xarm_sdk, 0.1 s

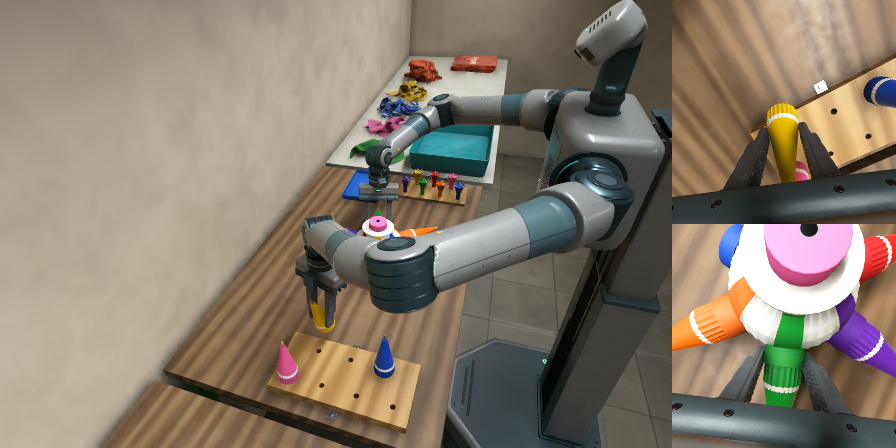R 578 -84 66, -6 24 -97, 97 23 0, 55. L 609 361 108, 3 11 -99, -94 35 1, 45. Base. Camera 285 1012 930, 31 -75 -59, -94 -34 -5
right.set_servo_cartesian([578.4, -84.4, 65.9, -179.8, -14.6, 103.3])
right.set_gripper_position(368)
left.set_servo_cartesian([608.9, 360.9, 107.9, 179.2, 6.4, -110.7])
left.set_gripper_position(297)
base.move(0.0, 0.0, 0.0)

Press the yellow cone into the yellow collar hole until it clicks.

right.set_servo_cartesian([550.0, -86.3, 66.0, -179.8, -15.1, 85.8])
right.set_gripper_position(327)
left.set_servo_cartesian([618.0, 303.1, 94.9, 179.8, -18.3, -111.2])
left.set_gripper_position(285)
base.move(0.0, -0.1, 0.0)
